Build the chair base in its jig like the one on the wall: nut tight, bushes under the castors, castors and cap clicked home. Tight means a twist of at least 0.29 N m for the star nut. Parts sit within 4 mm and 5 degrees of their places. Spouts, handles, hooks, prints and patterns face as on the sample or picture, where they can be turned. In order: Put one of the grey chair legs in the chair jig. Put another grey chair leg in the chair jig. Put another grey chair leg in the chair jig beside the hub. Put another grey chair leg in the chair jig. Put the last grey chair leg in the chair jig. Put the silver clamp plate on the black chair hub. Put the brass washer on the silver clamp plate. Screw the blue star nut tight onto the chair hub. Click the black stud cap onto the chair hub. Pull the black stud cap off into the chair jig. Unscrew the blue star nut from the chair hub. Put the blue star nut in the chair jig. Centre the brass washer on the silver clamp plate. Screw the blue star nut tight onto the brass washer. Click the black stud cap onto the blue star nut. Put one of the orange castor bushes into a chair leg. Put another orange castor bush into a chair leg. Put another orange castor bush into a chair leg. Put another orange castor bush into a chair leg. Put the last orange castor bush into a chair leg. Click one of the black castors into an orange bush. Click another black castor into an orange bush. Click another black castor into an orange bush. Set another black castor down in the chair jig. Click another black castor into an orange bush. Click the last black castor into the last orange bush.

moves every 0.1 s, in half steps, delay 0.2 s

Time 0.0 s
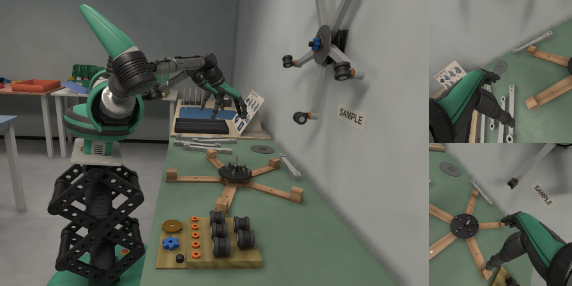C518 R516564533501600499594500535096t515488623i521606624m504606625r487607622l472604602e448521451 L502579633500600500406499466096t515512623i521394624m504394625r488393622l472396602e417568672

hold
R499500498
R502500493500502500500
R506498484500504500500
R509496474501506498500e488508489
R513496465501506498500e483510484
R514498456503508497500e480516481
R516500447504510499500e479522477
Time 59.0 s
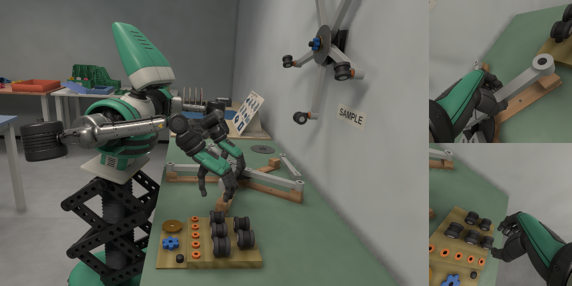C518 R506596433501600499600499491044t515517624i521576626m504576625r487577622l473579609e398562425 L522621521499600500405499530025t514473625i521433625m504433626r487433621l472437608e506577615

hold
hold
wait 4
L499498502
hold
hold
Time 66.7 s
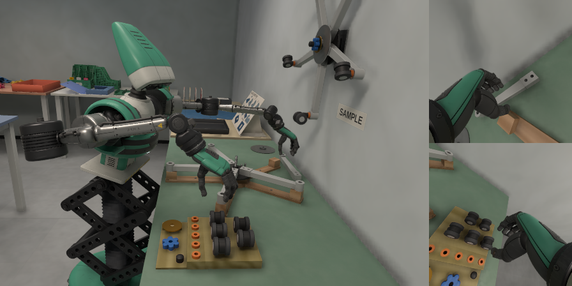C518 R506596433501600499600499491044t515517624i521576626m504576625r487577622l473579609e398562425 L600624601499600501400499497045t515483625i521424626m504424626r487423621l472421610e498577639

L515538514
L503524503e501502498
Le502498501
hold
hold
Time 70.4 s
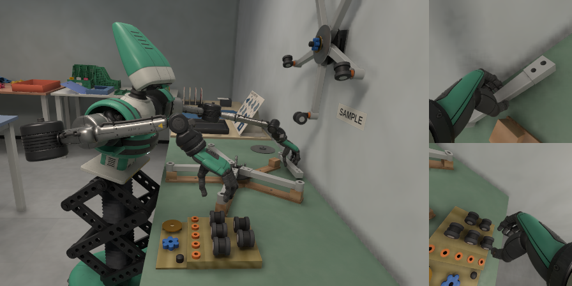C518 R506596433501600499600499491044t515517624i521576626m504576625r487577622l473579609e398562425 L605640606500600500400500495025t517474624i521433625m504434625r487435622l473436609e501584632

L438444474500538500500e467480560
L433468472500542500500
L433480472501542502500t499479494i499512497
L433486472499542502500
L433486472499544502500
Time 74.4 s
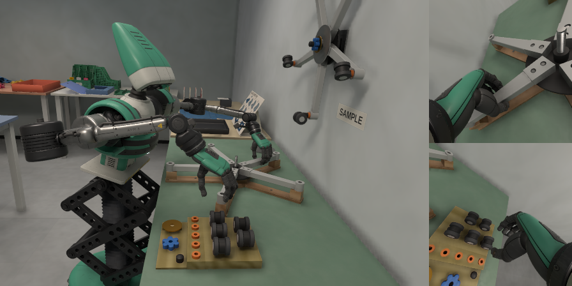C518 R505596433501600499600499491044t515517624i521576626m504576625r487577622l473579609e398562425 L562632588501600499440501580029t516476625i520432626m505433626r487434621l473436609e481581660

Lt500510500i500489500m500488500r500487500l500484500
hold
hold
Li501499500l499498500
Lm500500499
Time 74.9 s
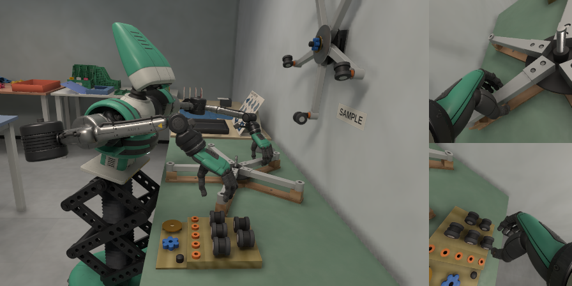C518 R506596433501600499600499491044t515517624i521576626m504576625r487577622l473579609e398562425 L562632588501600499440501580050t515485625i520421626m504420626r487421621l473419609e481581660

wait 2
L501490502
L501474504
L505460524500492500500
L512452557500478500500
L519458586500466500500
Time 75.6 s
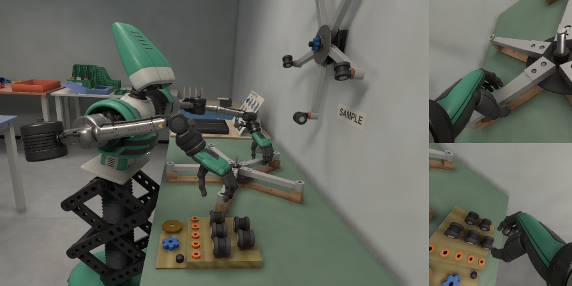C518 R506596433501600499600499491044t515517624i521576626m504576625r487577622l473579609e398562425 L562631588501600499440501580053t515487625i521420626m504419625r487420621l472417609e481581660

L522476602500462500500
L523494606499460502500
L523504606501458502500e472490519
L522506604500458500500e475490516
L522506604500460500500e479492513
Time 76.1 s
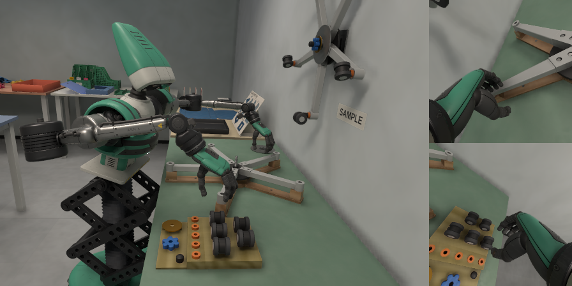C518 R505596433501600499600499491044t515517624i521576626m504576625r487577622l473579609e398562425 L567623609501600499420501561053t515487625i521420626m504419625r487420621l472417609e474578665

L522508602500460500500e482492511
L522508602500458500500e488496508
L522506602502458499500
L522504602502458501500
L522506602501460502500
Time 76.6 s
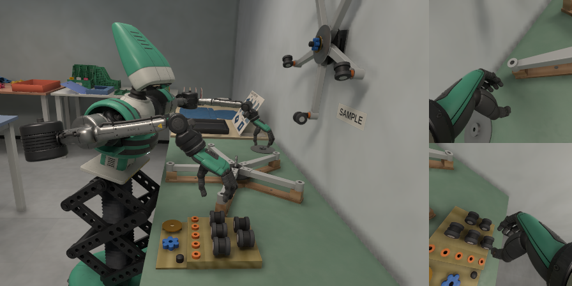C518 R505596433501600499600499491044t515517624i521576626m504576625r487577622l473579609e398562425 L573625635500600499404501528053t515487625i521420626m504419625r487420621l472417609e469576669

L524506601500460500500
L523508606502460499500
L523512606502458499500
L521518600500462500500
L520526588500466500500
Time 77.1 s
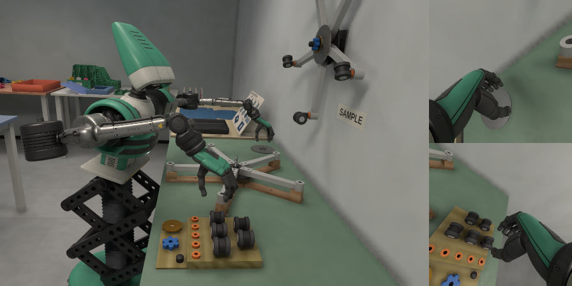C518 R506596433501600499600499491044t515517624i521576626m504576625r487577622l473579609e398562425 L579626662500600499400500492053t515487625i521420626m504419625r487420621l472417609e470577668

L514528563502476499500
L510528533502488499500
L503522512502496499500
hold
hold
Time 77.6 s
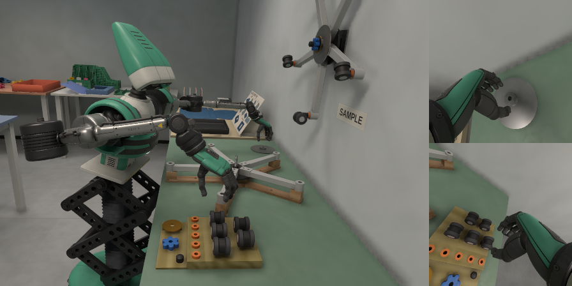C518 R506596433501600499600499491044t515517624i521576626m504576625r487577622l473579609e398562425 L583632681500600499406499467053t515487625i521420626m504419625r487420621l472417609e476579664

hold
hold
hold
L500512500e502496499
L502526499
L502540501
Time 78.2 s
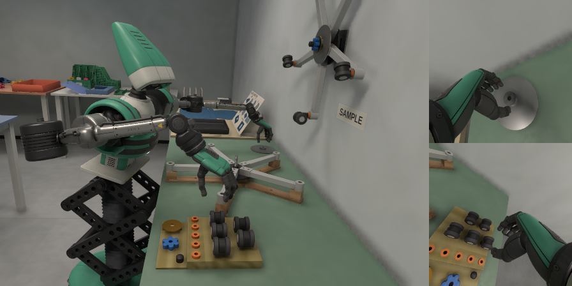C518 R506596433501600499600499491044t515517624i521576626m504576625r487577622l473579609e398562425 L583634681500600500406500467053t515487625i521420626m504419625r487420621l472417609e476579664

L502548501
L500542500
L500526500
L500512500
hold
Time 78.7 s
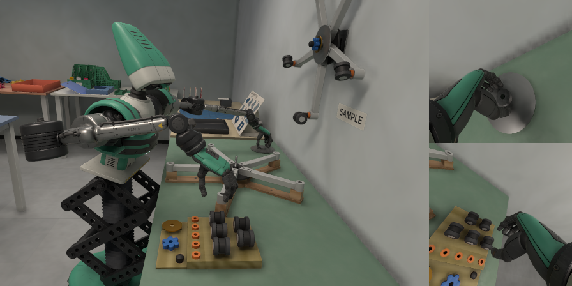C518 R506596433501600499600499491044t515517624i521576626m504576625r487577622l473579609e398562425 L584644682500600500406500467053t515487625i521420626m504419625r487420621l472417609e478582662

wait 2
Lt500495500i500505500m500505501r500505500l500505500
hold
Li500505500m500505500r500505500l500505500
L498504501t500495500i500506500m500506500r500505500l500505500
Li500506500r500505500l500505500
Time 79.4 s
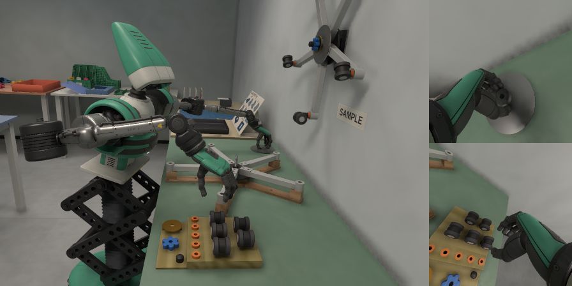C518 R505596433501600499600499491044t515517624i521576626m504576625r487577622l473579609e398562425 L584644682500600500406500467047t515485625i521423626m504422626r487423621l472421609e478582662

Lt500495500i500506500m500505500r500505500l500505500
Lt500495500i500506500m500505500r500505500l500505500
Lt500498500i500502500m500505500r500505500l500505500
Lt500497499i500503499m500501499r500505500l500506500
Lt501489498i499506498m500502499
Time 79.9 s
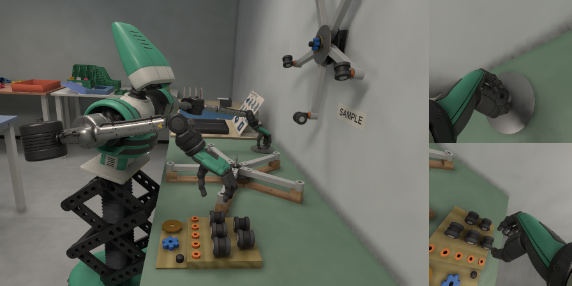C518 R505596433501600499600499491044t515517624i521576626m504576625r487577622l473579609e398562425 L584644682500600500406500467037t515481625i521429626m504430626r487431621l472428609e478582662

Lt501480495i499510497m500504498
Lt502476494i499513497m500506498
hold
Lr500501500
hold
Lm500506498
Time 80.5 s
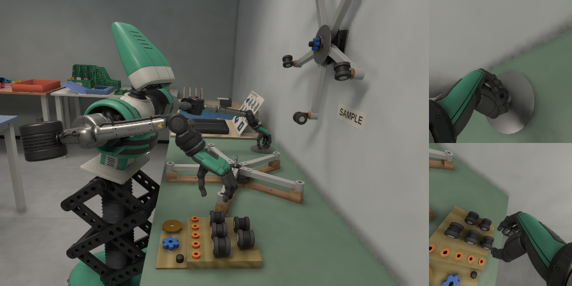C518 R505596433501600499600499491044t515517624i521576626m504576625r487577622l473579609e398562425 L584644681500600500406500467034t515479624i521430625m504430625r487436621l472434609e478582662

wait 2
L501494502
L501478502
L499448496500502500500
L492412481500504500500
L482392459500510500500t501479495i500514496
L471398438500518500500
L463422417500526500500
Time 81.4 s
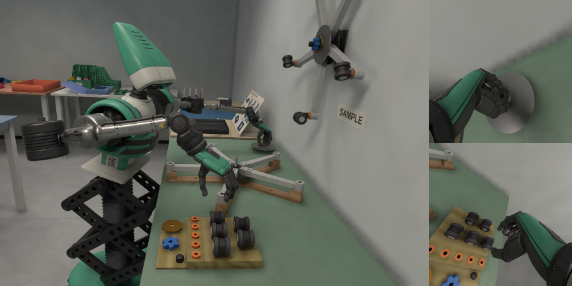C518 R506596434501600499600499491044t515517624i521576626m504576625r487577622l473579609e398562425 L584639681500600500405500468034t515478624i521430626m504430625r487437621l472434609e476579664

L457450402500530500500
L454466395500532500500
L453476391498534501500
L453478389498536501500
L453482389498536501500
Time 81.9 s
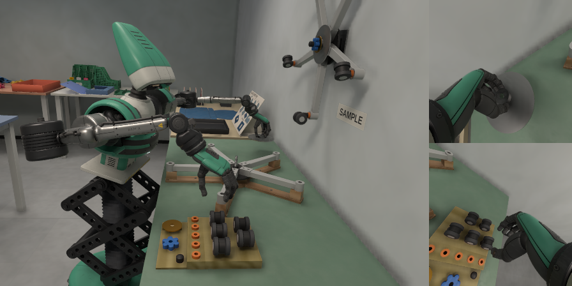C518 R506596433501600499600499491044t515517624i521576626m504576625r487577622l473579609e398562425 L574620660500600500401500489034t515478624i522430626m504430625r487437621l472434609e466575670

L453482389498536501500
L453482389498536501500
L451482391500536500500
L451482391501536502500
L453482391498536501500e513494496
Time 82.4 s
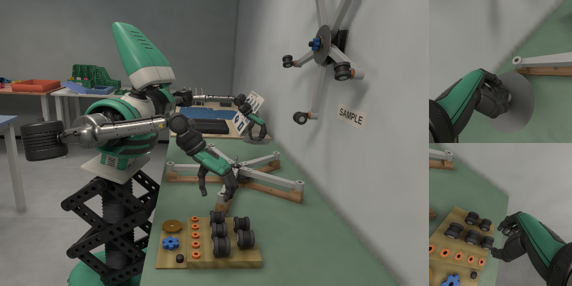C518 R506596433501600499600499491044t515517624i521576626m504576625r487577622l473579609e398562425 L562616632500600500402500520034t515478624i522430626m504430625r487437621l472434609e461574673

L453482389498536501500
L453482391500534500500
L453482391501534502500
L453482391498534501500
L453482391498534501500
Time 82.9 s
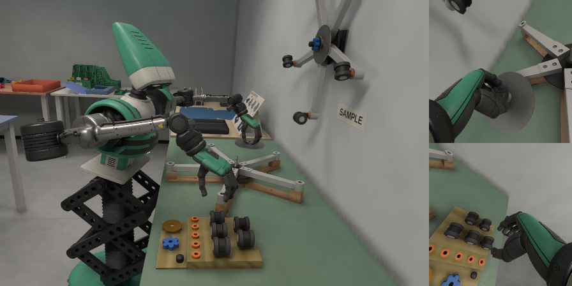C518 R506596433501600499600499491044t515517624i521576626m504576625r487577622l473579609e398562425 L550613605500600500413500549034t514478624i522430626m504430625r487437621l472434609e464573671

L452482393500534500500e545498474
L452484393500534500500e548498471
L456488398500532500500e551500466
L461494411498526501500e546504466
L472498433498520501500e534504473
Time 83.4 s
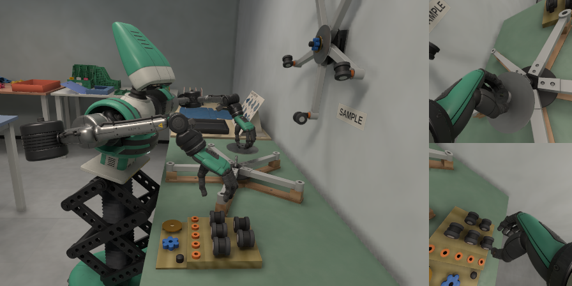C518 R506596433501600499600499491044t515517624i521576626m504576625r487577622l473579609e398562425 L538609577500600500431500573034t514478624i522430626m504430625r487437621l472434609e475574665

L482506459498512501500e520504484
L491508482500506500500
L497502497
L498496501t503479495m501507498
hold
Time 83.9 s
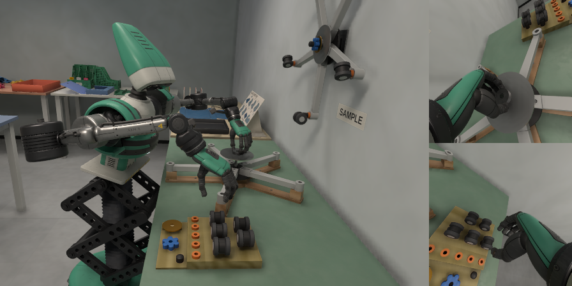C518 R506596433501600499600499491044t515517624i521576626m504576625r487577622l473579609e398562425 L531611563499600500443499582033t514478624i522430626m504430625r487437621l472434609e483575659

hold
hold
L498496501499500498500
L498496501499500496500
L496496499
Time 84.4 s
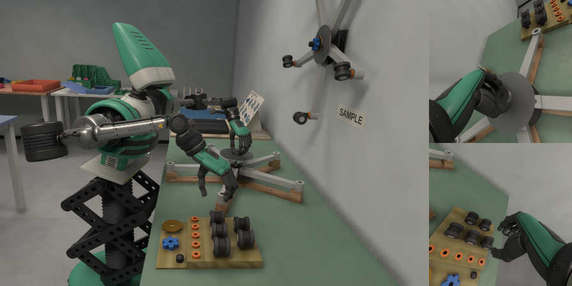C518 R506596433501600499600499491044t515517624i521576626m504576625r487577622l473579609e398562425 L531611563499600500444500583034t515478624i522430626m504430625r487437621l472434609e483575659

L496496499499500498500
L496500499499500498500
L498504501
L498508501
L500506500
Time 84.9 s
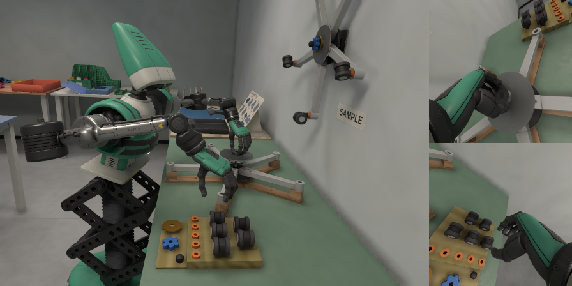C518 R506596433501600499600499491044t515517624i521576626m504576625r487577622l473579609e398562425 L531611562501600499444501583034t515478624i522430626m505430625r487437621l472434609e482575660

hold
hold
hold
hold
hold
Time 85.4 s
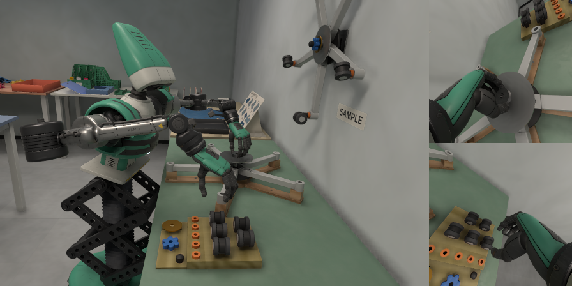C518 R506596433501600499600499491044t515517624i521576626m504576625r487577622l473579609e398562425 L531614562501600499444502583034t515478624i522430626m505430625r487437621l472434609e482576660

L498494499
hold
hold
hold
L498508501
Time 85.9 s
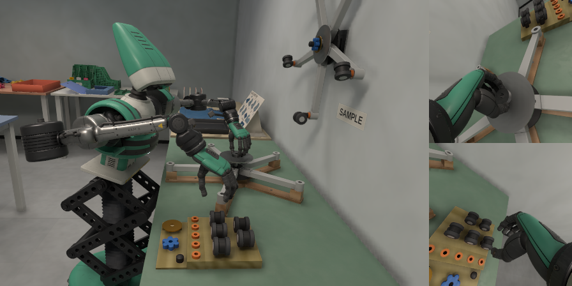C518 R506596433501600499600499491044t515517624i521576626m504576625r487577622l473579609e398562425 L530614562501600499444502583034t515478624i522430626m505430625r487437621l472434609e482576660

L498522501
L498534501
L498538501
L498534501
L498524501
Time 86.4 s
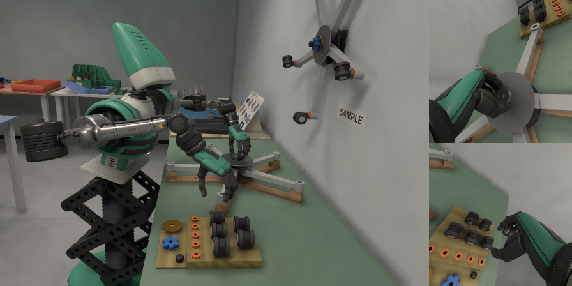C518 R506596433501600499600499491044t515517624i521576626m504576625r487577622l473579609e398562425 L530617562501600499444502583034t515478624i522430626m505430625r487437621l472434609e481577660

hold
L498500501
hold
hold
L499498498t502484497i498511498m500506498
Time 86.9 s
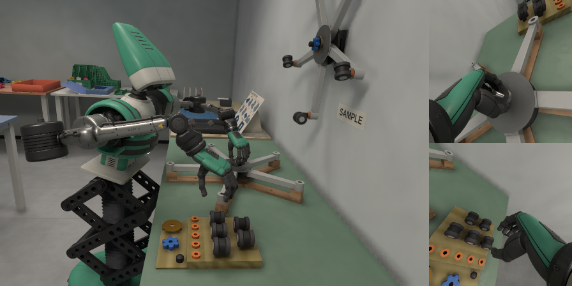C518 R506596433501600499600499491044t515517624i521576626m504576625r487577622l473579609e398562425 L530624562501600499444502583034t515478624i522430626m505430625r487437621l472434609e481579660

Lt501495499i499504499m500502499
Lt500501500i500499500m500499500r500499500l500499500
L498498501t500501500i501499500m500498500r500498500l500498500
Lt500501500i501498500m500498500r500497500l500497500
Lt500501500i500498500m500497500r500497500l500497500
Lt500505500i500494500m500495500r500493500l500493500
Lt500507500i499492500m500492500r500486500l500486500
Lt500505500m500494500
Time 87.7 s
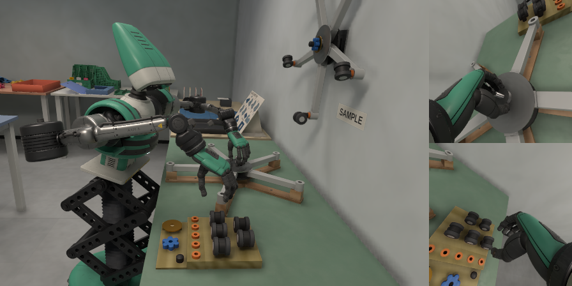C518 R506596433501600499600499491044t515517624i521576626m504576625r487577622l473579609e398562425 L530624562502600499444502583038t515481625i522428626m504428625r487434621l472432609e481579660

Lt500502500
hold
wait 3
L500496500
L501484502
L500470506500498500500
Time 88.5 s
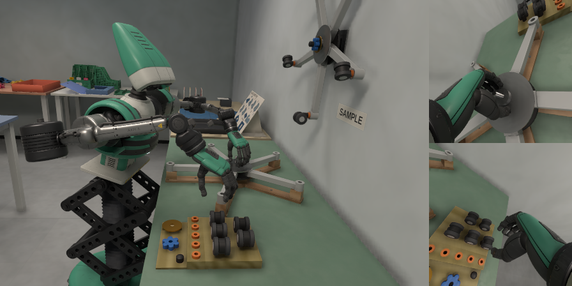C518 R506596433501600499600499491044t515517624i521576626m504576625r487577622l473579609e398562425 L530624562502600499444502583053t515487625i521420626m504420625r487420621l472418609e481579660

L504450528500492500500
L507438552500484500500
L510440578498478501500
L511454593499474502500
L513464600501472502500
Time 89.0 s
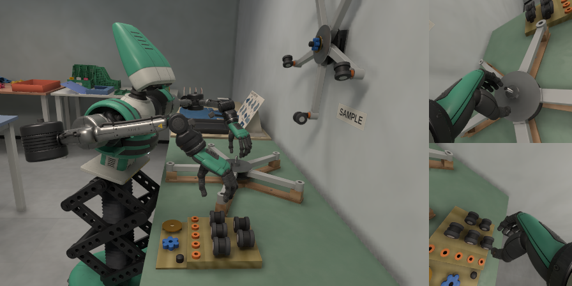C518 R506596433501600499600499491044t515517624i521576626m504576625r487577622l473579609e398562425 L531614569502600499438502578053t515487625i521420626m504420625r487420621l472418609e478576663

L513470602501470502500
L514474604501468502500
L514476604501468502500
L514476606501470502500
L514476606501470502500
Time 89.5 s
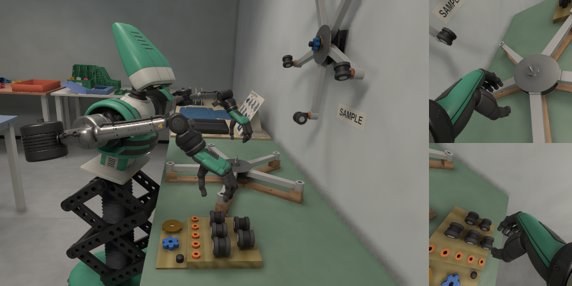C518 R506596433501600499600499491044t515517624i521576626m504576625r487577622l473579609e398562425 L535605595501600499419501559053t515487625i521420626m504420625r487420621l472418609e462573672

L514476604501470502500
L513476600501470502500
L511480588501474502500
L511482572502480499500
L506488550502486499500
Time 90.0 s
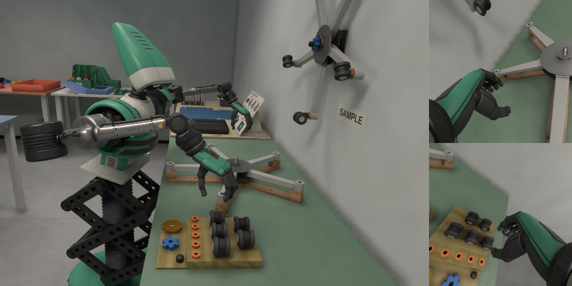C518 R505596433501600499600499491044t515517624i521576626m504576625r487577622l473579609e398562425 L539599622499600498407500536053t515487625i521420626m504420625r487420621l472418609e448570676

L503492532502490499500
L502496514
L501498504
hold
hold
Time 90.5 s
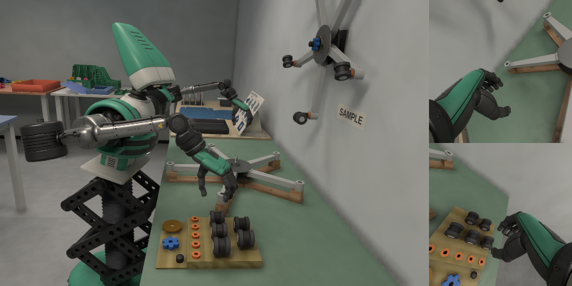C518 R505596433501600499600499491044t515517624i521576626m504576625r487577622l473579609e398562425 L541597631500600499404500527053t515487625i521420626m504420625r487420621l472418609e445569677

hold
B499501501
B494504505
B484509512
B473514521
B462519530
B454523536
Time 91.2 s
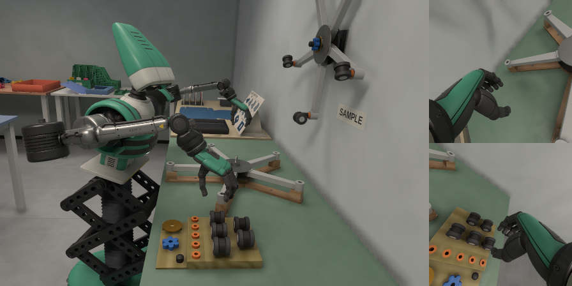C518 R506597436500600500600500493044t515517624i521576626m504576625r487577622l473579609e398562427 L538598634499600500403499526053t515487625i521420626m504420625r487420621l472418609e441569679

B448526540
B447527541
B448526541
B452524538
B458521533
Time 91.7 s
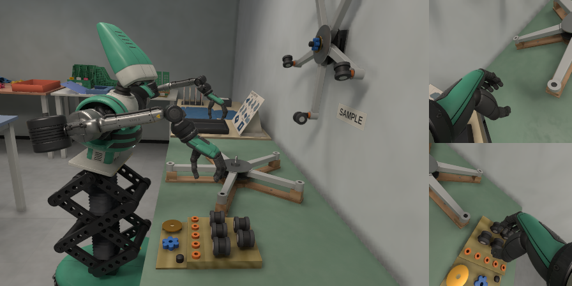C518 R498596465501600499600499505044t515517624i521576626m504576625r487577622l473579609e393562442 L505597666500600499401500513053t515487625i521420626m504420625r487420621l472418609e403569698

B468517526
B479512517
B490505508
hold
hold
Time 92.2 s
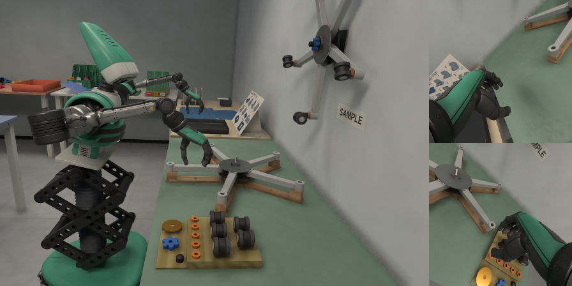C518 R488595489501600499599499516044t515517624i521576626m504576625r487577622l473579609e387562454 L474597689500600499400500502053t515487625i521420626m504420625r487420621l472418609e370569710

hold
hold
hold
hold
hold
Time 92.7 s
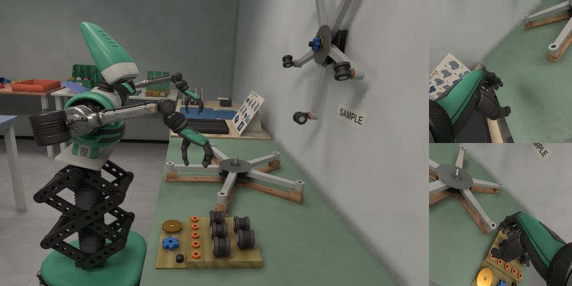C518 R489596489501600499599499516044t515517624i521576626m504576625r487577622l473579609e387562454 L474597689500600499400500502053t515487625i521420626m504420625r487420621l472418609e369569710

hold
Rt500498501i500504501m500502501
Rt500490501i501513501m500509501r501490496l501495500
Rt500479500i502521500m501519501r502472480l504476492
Rt500476498i502520499m502525500r502466460l506464475
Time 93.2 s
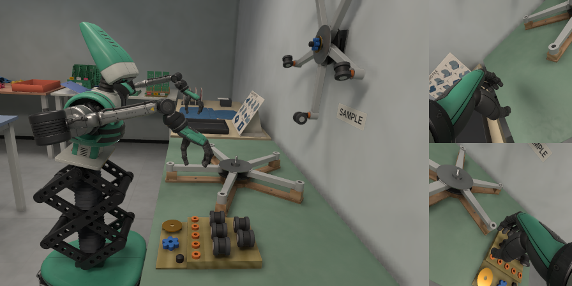C518 R489596489501600499599499516045t515516625i521577626m504576625r487577622l473579609e387562454 L474597689500600499400500502053t515487625i521420626m504420625r487420621l472418609e369569710

Rt500481497i502516497m502521499r501479455l504469456
Rr501491470l503485463
Rr501498488l500498478
Ri500502500r501500497
Rr500500498l500501497
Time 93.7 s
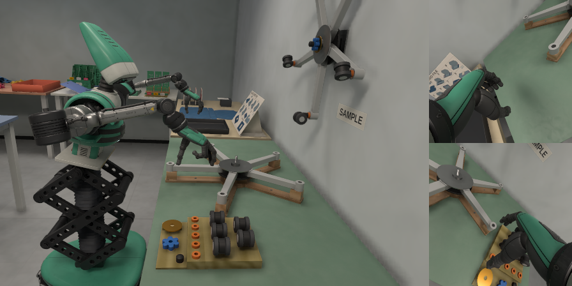C518 R489596489501600499599499516096t515489623i524604624m506605626r489541573l479538568e387562454 L474597689500600499400500502053t515487625i521420626m504420625r487420621l472418609e369569710

R499502498500498500500t500511502i500489502m500495500r500501496
R496508493500492500500t500516502i500485502m500489500
R491518484500484500500t500509501i500488500m500488500
R484528475500476500500t500504500i500498499m500489500
R480538466500468500500t500503500i500498500m500495500
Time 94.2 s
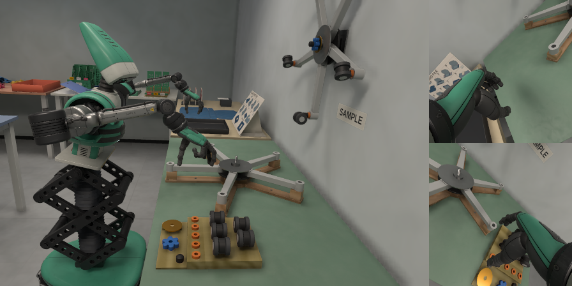C518 R488597488501600499598499519086t515497624i524596626m506601625r490540567l479539560e386562454 L474597689500600499400500502053t515487625i521420626m504420625r487420621l472418609e369569710

R479542463500464500500t500503500m500499500l500500499
R481542462500462500500t501509500i500494500m500498500r500500498l500500498
R479542464500462500500t500501500i500499500m500499500r500500499l501500500
R479544463500462500500r500500501
R479544463500462500500i500502500r500500501l500500501
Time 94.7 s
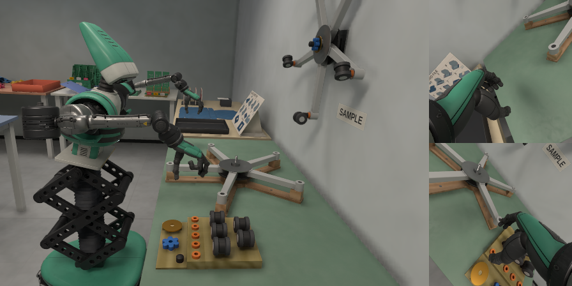C518 R484605481501600499591500541073t515503625i524590626m506592625r490540566l479539560e381559455 L474597689500600499400500502053t515487625i521420626m504420625r487420621l472418609e369569710

R479544464500460500500t500498500
R479544464498460501500
R479544464498460501500
R479546463500462500500
R479546464500464500500
